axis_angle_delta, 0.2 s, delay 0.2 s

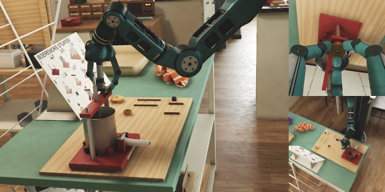R 503 306 205, 0 0 -100, -100 4 0, 21, tips 0 -18 152, 18 10 152, -15 9 151. Base. Camera -261 1348 629, 48 -81 -34, -87 -48 -8

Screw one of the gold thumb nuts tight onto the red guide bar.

position: -0.1 -0.1 0.1; rotation: 0.00 0.00 -1.00 8.8; gripper: 2.3; thumb: 0.0 3.1 -2.0; index: -3.8 -2.2 -3.1; middle: 3.6 -2.1 -3.0
base: 0.0 0.0 0.0
